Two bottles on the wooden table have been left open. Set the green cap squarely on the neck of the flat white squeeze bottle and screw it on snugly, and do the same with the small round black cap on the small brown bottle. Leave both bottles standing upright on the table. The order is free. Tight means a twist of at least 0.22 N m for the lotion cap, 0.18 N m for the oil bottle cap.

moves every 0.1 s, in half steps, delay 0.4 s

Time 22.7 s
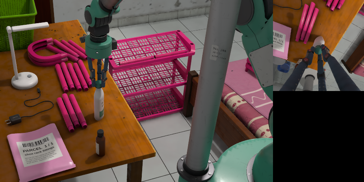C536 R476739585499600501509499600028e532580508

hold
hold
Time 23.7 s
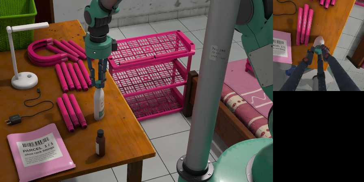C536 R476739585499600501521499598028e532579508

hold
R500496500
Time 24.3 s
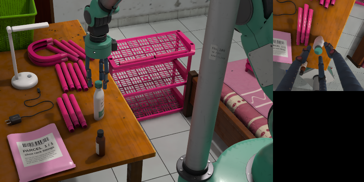C536 R476739585500600500521500598055e532579508

R500414500
R502420499
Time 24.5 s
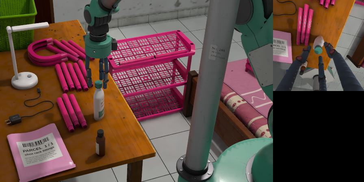C536 R476736585500600500521500598055e533576507

R500438500499500498500
R500458500
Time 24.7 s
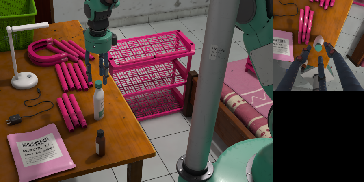C536 R476728585499600500521500598055e534571505

R500480500
hold
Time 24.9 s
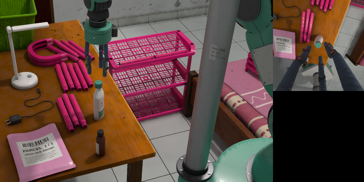C536 R476719585499600501521499598055e536565502

hold
hold
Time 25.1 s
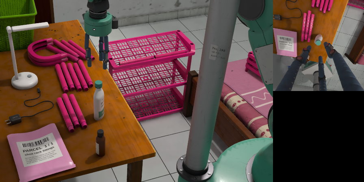C536 R476713585500600500521500598055e537563501

hold
hold
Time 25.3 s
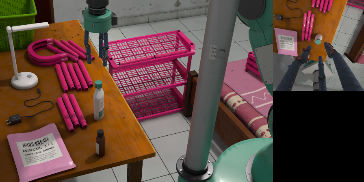C536 R476711585500600500521500598055e537563501

hold
hold
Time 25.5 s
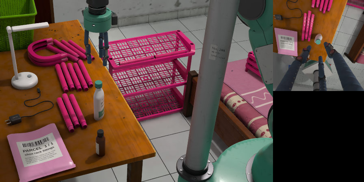C536 R476711585500600500521500598055e537563501

hold
hold
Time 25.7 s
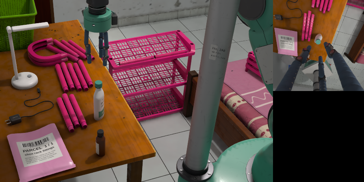C536 R476711585500600500521500598055e537563501

hold
hold
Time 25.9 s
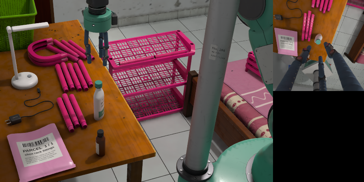C536 R476711585500600500521500598055e537563501

hold
hold
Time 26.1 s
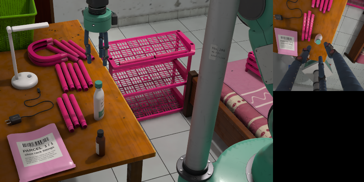C536 R476711585500600500521500598055e537563501

hold
hold
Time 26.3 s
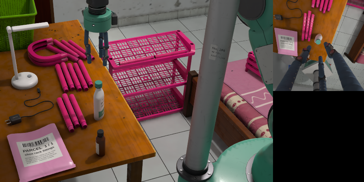C536 R476711585500600500521500598055e537563501

done
